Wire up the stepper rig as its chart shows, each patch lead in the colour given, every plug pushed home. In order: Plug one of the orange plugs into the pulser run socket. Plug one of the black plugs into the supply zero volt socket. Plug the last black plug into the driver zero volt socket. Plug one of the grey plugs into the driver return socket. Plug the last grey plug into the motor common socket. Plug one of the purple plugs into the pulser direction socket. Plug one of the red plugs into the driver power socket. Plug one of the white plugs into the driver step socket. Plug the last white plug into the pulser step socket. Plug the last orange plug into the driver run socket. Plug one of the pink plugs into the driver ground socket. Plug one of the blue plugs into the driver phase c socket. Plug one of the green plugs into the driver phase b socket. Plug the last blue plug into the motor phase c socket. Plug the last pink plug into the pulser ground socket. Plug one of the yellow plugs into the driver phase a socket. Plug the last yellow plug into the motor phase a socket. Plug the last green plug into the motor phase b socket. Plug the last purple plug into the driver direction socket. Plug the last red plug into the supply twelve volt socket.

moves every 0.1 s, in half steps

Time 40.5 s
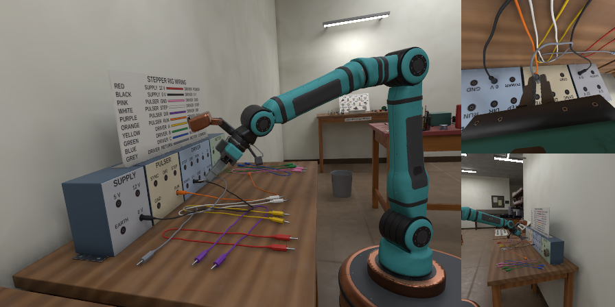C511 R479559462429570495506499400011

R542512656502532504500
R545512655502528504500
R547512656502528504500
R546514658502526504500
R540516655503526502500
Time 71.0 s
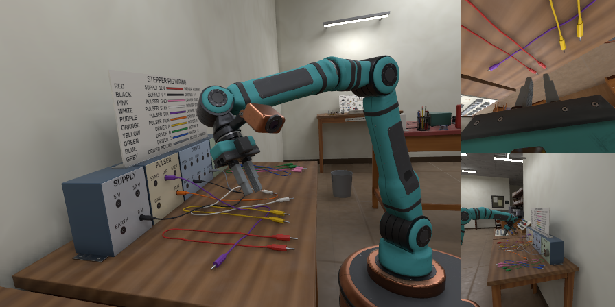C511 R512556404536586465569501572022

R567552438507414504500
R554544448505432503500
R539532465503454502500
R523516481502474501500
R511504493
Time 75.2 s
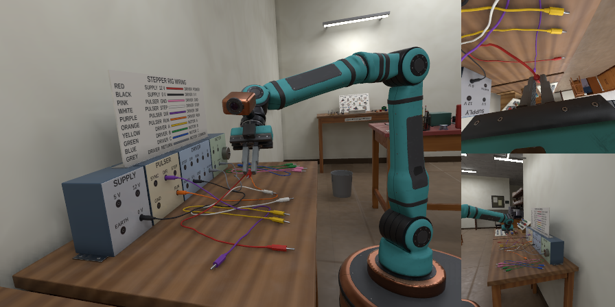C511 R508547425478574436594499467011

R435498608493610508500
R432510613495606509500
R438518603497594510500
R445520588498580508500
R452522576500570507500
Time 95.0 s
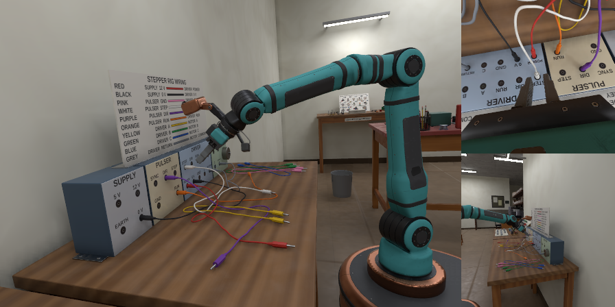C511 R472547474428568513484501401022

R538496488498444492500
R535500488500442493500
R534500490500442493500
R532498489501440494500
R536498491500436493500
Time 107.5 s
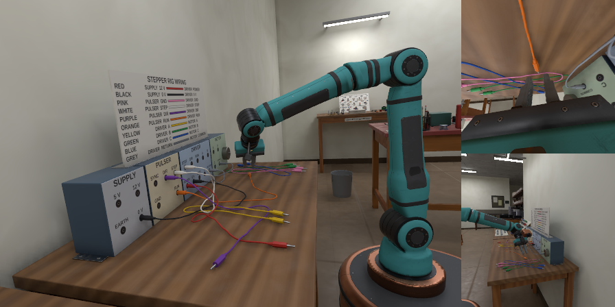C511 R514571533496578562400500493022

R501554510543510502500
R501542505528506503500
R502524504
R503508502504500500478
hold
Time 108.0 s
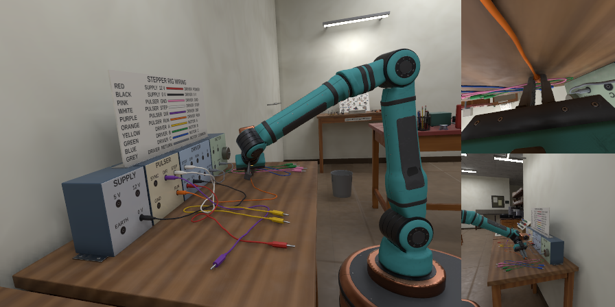C511 R514578534497567574400500496012

R502498501
hold
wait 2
R503494483
R502486466
R502472462491500499500
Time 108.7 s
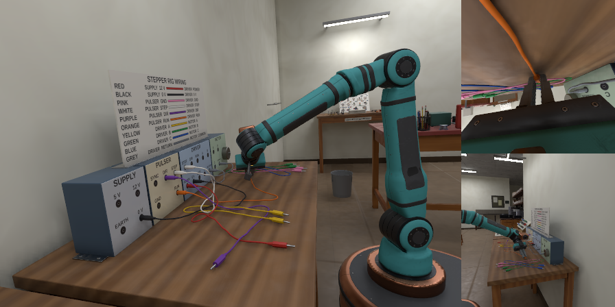C511 R514577531497567574400500496011

R501456470482496499500
R495434481472486500500
R485412479470472499500
R459404459482448499500
R436410436497424501500
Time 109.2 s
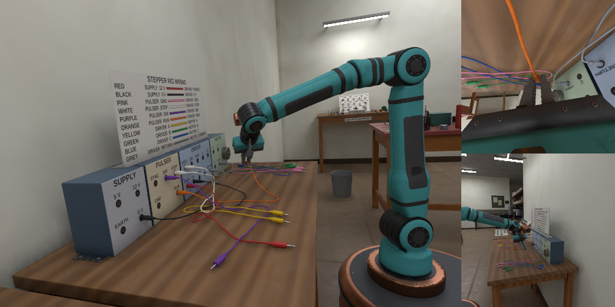C511 R509561524485578560403500475011

R416426418510406506500
R412440410514398511500
R413460408514396515500
R414478409511400516500
R411492426509412517500
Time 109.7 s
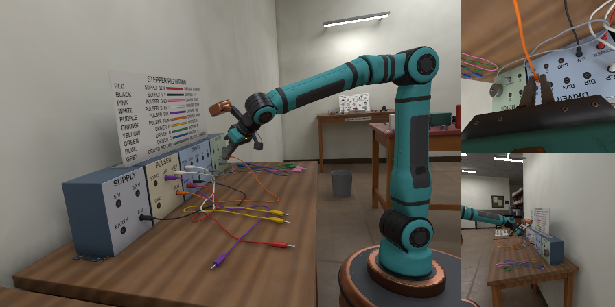C511 R490551504440570539447501415011

R411502447505430515500
R420508478501456510500
R436508499499478506500
R461506507
R481500508
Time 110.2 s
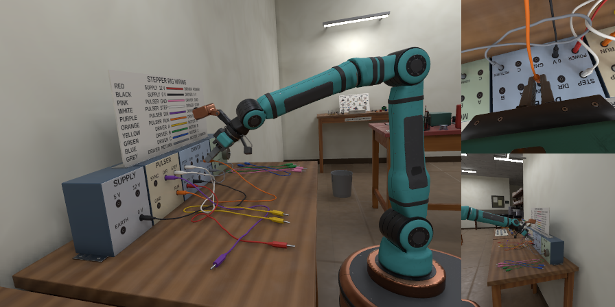C511 R474553500429566522471500404011

R496498502
hold
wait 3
R502496501501500498500
R500494500499502497500
R495494501
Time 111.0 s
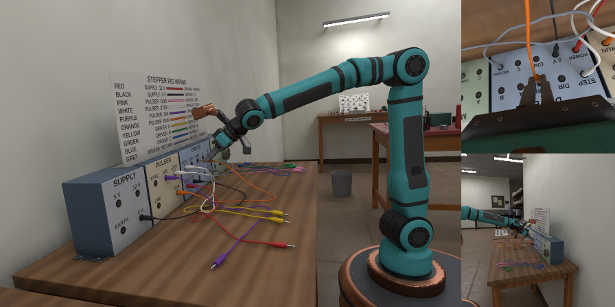C511 R474553500429567522470500405011

R491496504
R490496506
R490496506
R491498504
hold
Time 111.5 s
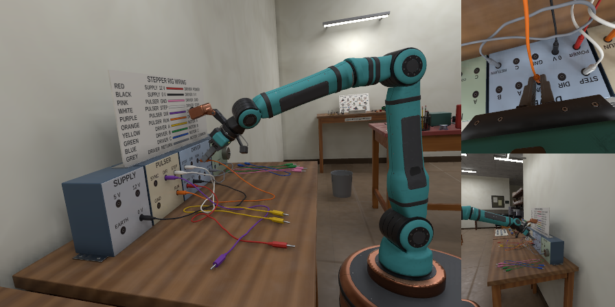C511 R471552501429567522470500405011

hold
hold
R492500505
R484500507
R478498510
R480498509
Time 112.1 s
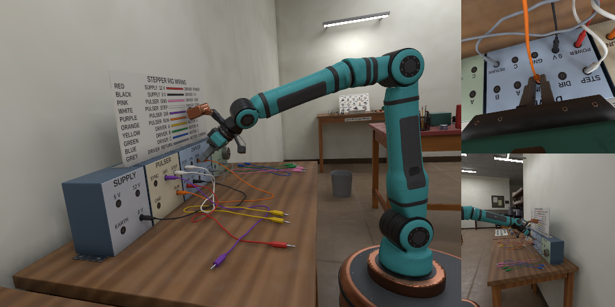C511 R470552502430567522470500405011

R483498509
hold
R495498504
R501496503
R502496501
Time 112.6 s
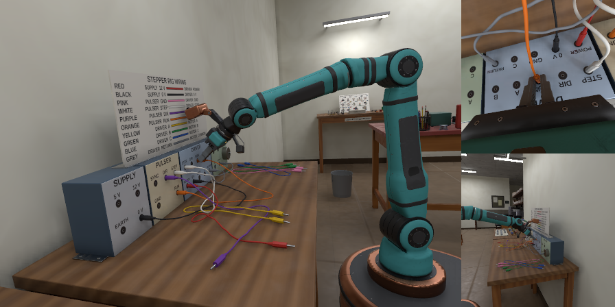C511 R469552502430568522470500405011

hold
hold
R504496500500500500500
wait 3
R503496502500500500514
R504496500500500500511
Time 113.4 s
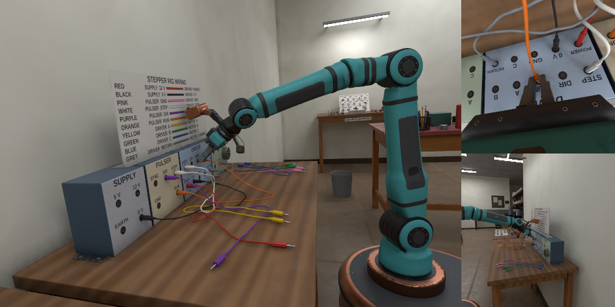C511 R469552502430568522470500405013

hold
R503496499
R507494500500500500507
R522484494502500501500
R545474492500494500500
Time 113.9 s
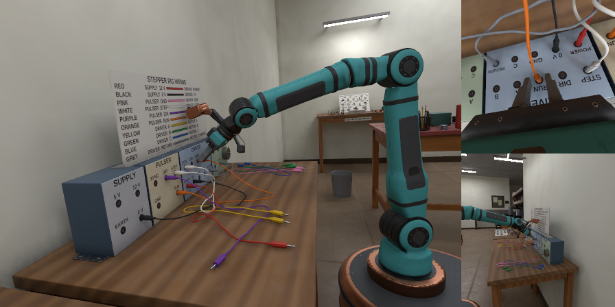C511 R470552502430568522470500405029

R572466489499480497500
R585470495498466492500
R581480502499456490500
R567492509498452487500
R556498512498448487500
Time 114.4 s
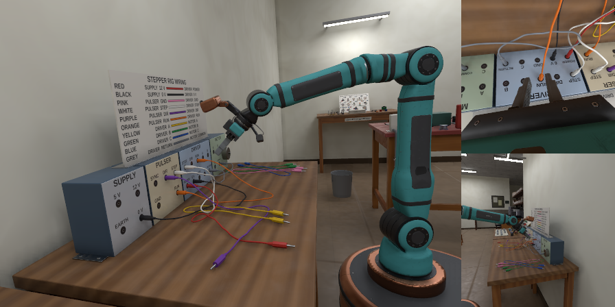C511 R486547501430572505494501400029

R556498515499444486500
R564498517501438487500
R570498519504434486500
R580500522505424484500
R595502529509412482500
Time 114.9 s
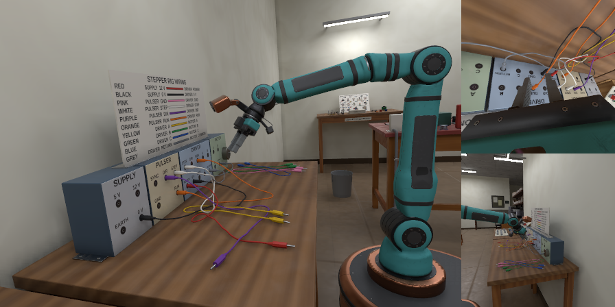C511 R500547505443579476541501409029

R608508534512400479500
R614514540517394480500
R617520542520394482500
R618528547523394486500
R621532551523394488500
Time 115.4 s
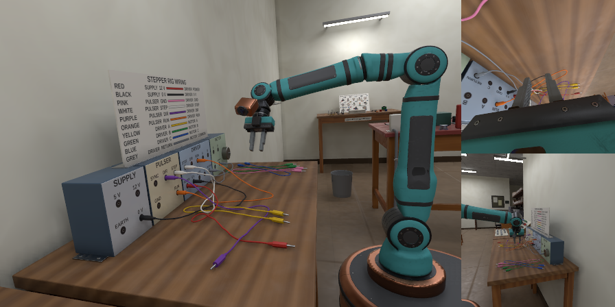C511 R524551514482589457594502465029

R619538555526394492500
R616540555526394495500
R614542554528394500500
R607540555526398504500
R600540551524402507500
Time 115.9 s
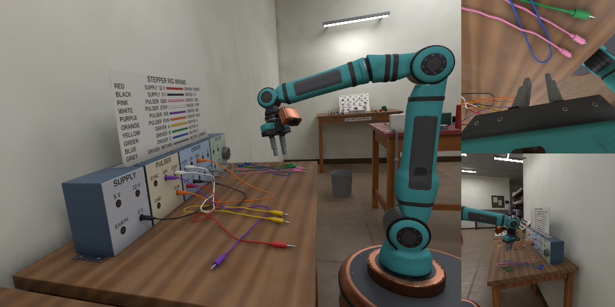C511 R549560526510596474590503544029

R583534545519416507500
R565524536515434506500
R541514525511458504500
R522506513508478502500
R509502505
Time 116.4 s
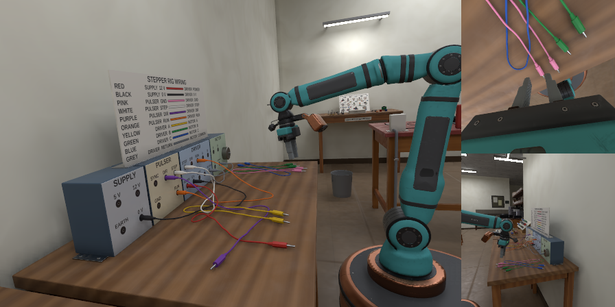C511 R561565533513598489560501580029

R503498502503498499500
hold
R503498499
hold
hold
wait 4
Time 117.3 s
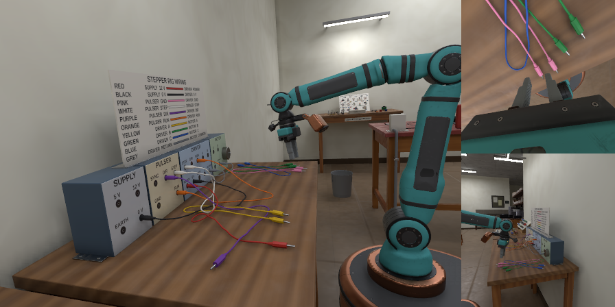C511 R562565533514599490559500581029

R508512495492500490500
R511528493483498478500
R515548490473498463500
R514558488469498458500
R513554489475500464500
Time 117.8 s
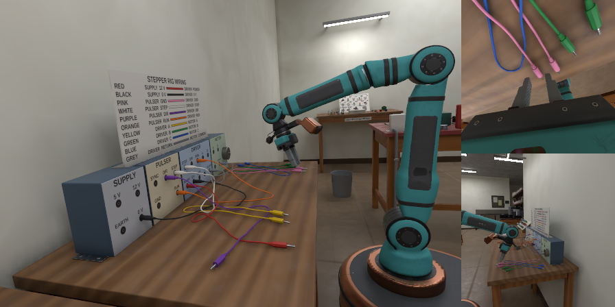C511 R564574532534591475558500581029

R510544492484500476500
R507524497
R504510498498500496487
hold
hold
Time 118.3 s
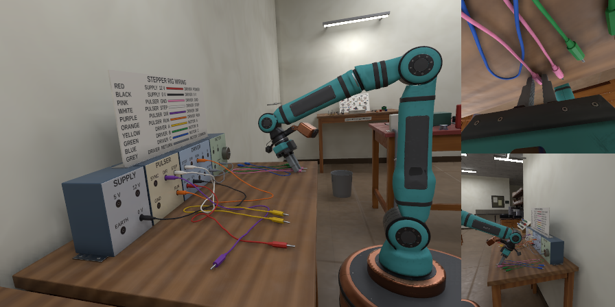C511 R565579531541587471558500581016

hold
R503498499500502500500
R501498498498512499500
R500498496497526498500
R499498495491542492500
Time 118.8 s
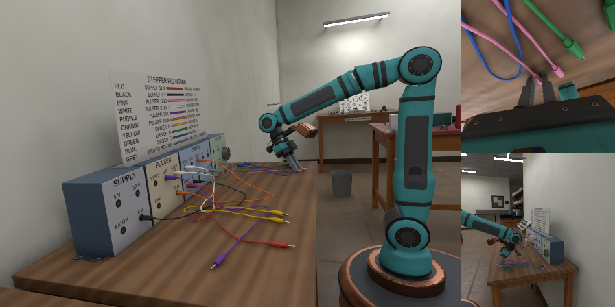C511 R565579531539586466566500575016

R497496493485550486500
R497496493476552481500
R496496495470550480500
R498496496471540483500
R499498497473530486500
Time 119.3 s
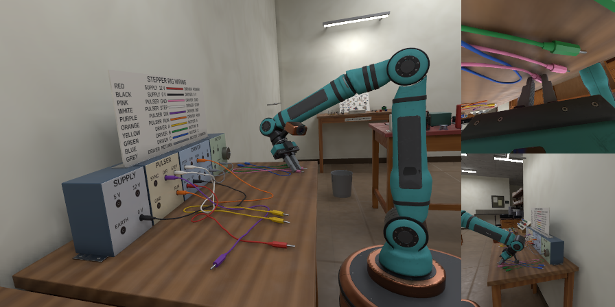C511 R564578530533572438588500547016

R499498497484516492500
R501498498490508497492
R501498498498502499492
R501498498500502500493
R501498498500500500494
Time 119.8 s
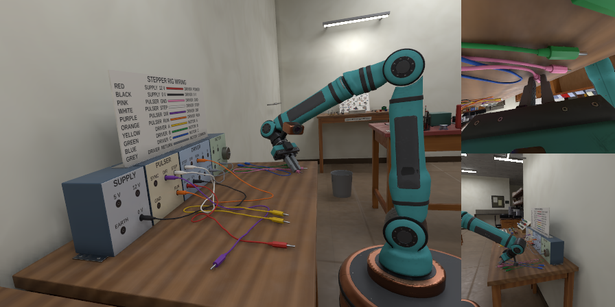C511 R563578529531567432591500541011

R501498498500500500494
R503498499500500500494
hold
hold
R501478498510502503500
R500456496518508509500
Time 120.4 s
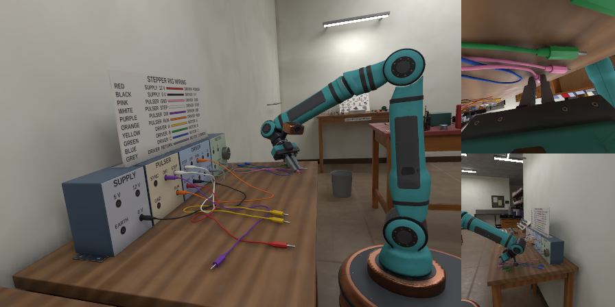C511 R563578530530568433591500541011

R497424486529520510500
R489408475531536511500
R475406452520560505500
R463414429507582504500
R454424414493600503500
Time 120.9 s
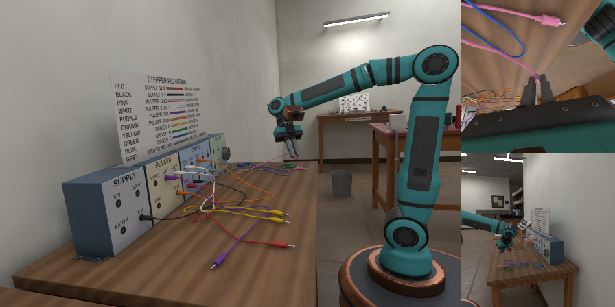C511 R560560522506580441600499509011

R444430411490608506500
R431442417489610507500
R417454425489610510500
R404472438491604511500
R397488450493598512500
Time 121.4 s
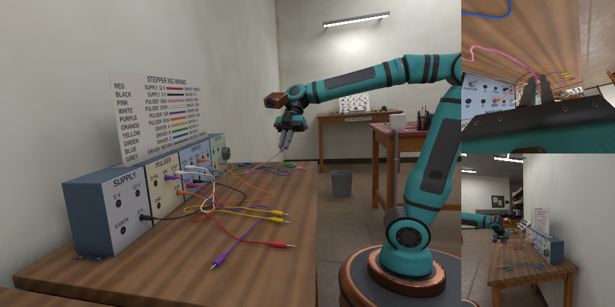C511 R544548504457576451574499433011

R396502464496588511500
R403512472496576511500
R408518478498566511500
R411522482499560509500
R417520483500554507500
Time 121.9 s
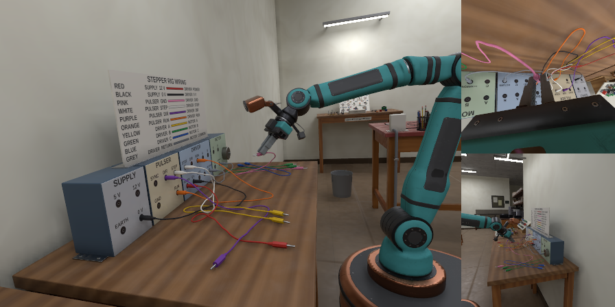C511 R522551498432572483525500403011

R425518485500548507500
R429516486500546507500
R430516488500544507500
R417522490500544507500
R403532495501544505500
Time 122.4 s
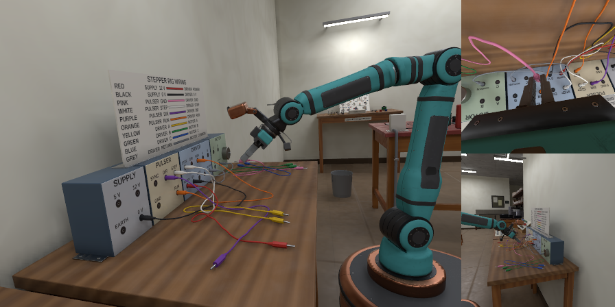C511 R505555495427568508489500401011

R397540504501538505500
R402542512501526503500
R415538517501514503500
R423536519
R432532520
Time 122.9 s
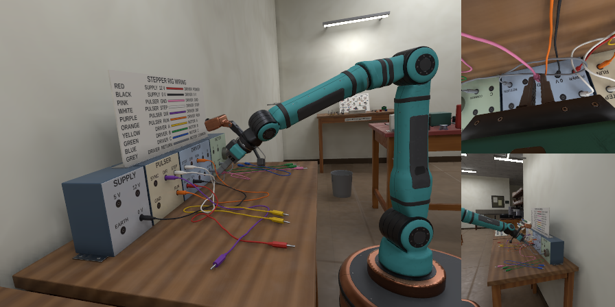C511 R483564497429567522470500404011

R442528519
R460520516
R479510511
hold
hold
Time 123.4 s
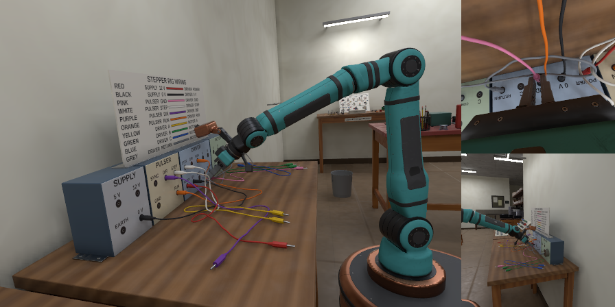C511 R475569500429567522470500404011

hold
hold
R497498501
R493496500501502503500
R489496503
R488496504
